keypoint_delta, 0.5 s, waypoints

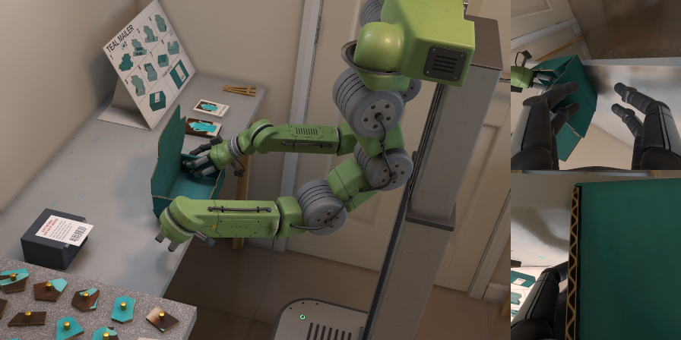R -106 1103 1450, -80 58 17, -20 0 -98, 4, tips 18 -12 147, 18 8 146, -18 9 146, -18 -11 146. L -112 1060 1143, -10 72 69, -53 55 -65, 52, tips 18 34 147, 18 -34 147, -18 -33 147, -18 34 147. Base. Camera 1135, 5 61 79, 100 -7 0

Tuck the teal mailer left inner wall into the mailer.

R504518501496495497498495506t500515493i500482491m500480490r500521489 L453486548537511496504487508t500502500i500498500m500495500r500502500 B500500500
